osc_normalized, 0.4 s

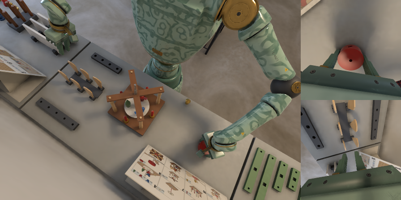R 416 -334 232, 23 -16 -96, 97 7 23, 24. L 389 442 17, 0 0 -100, -66 -75 0, 68. Base. Camera 642 237 832, -36 -18 -92, -54 84 5

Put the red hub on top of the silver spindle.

[0.000, 0.000, 0.000, 0.000, 0.000, 0.000, 0.57, 0.005, -0.042, 0.156, 0.000, 0.000, 0.000, -0.05, 0.000, 0.000, 0.000]
